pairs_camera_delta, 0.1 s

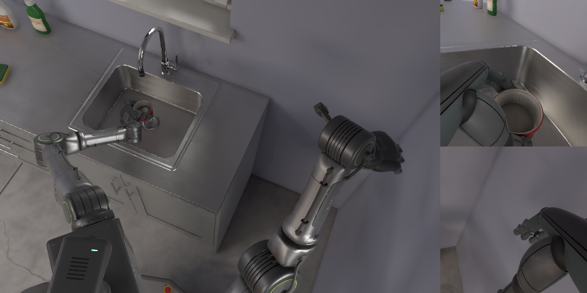R 311 41 965, -3 46 89, 93 -31 20, 114, tips 18 -13 147, 25 124 148, 5 125 149, -15 125 145, -33 123 122. L -353 -165 1946, 38 -14 91, 80 54 -25, 82, tips 17 -10 148, 28 -110 151, 7 -108 149, -12 -51 66, -26 -50 60. Camera 2580, 3 -45 -89

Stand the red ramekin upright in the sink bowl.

R: position x=+0 y=+0 z=+0 | L: position x=-33 y=-31 z=+53 rotation rx=+0.2 ry=-4.1 rz=-8.0 grip=-15 thumb thumb_x=+0 thumb_y=-26 thumb_z=-3 index index_x=+0 index_y=+3 index_z=+0 middle middle_x=+0 middle_y=+20 middle_z=-2 ring ring_x=+0 ring_y=+0 ring_z=+0 little little_x=+1 little_y=+1 little_z=+1
